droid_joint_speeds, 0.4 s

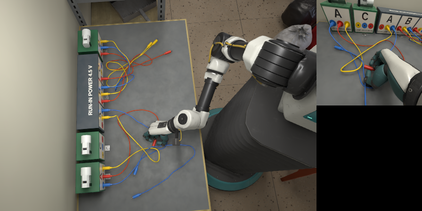R joints -36 21 104 -32 -50 127, 254 -415 -4, 47 6 -88, 12 -99 0, 8, tips 17 31 106, 18 64 107, 6 44 74, -10 40 66, -22 39 60. Torso joints 418. Base. Camera 387 -335 1094, -26 -12 -96, -43 91 0

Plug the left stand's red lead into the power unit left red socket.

[0.00, 0.00, 0.00, 0.00, 0.00, 0.00, 0.98, 0.001, 0.011, 0.001, 0.001, -0.011, 0.002, 0.000, 0.000, 0.000, 0.000, 0.000, 0.000, 0.000, 0.000, 0.000, 0.000, 0.000, 0.000, 0.000]
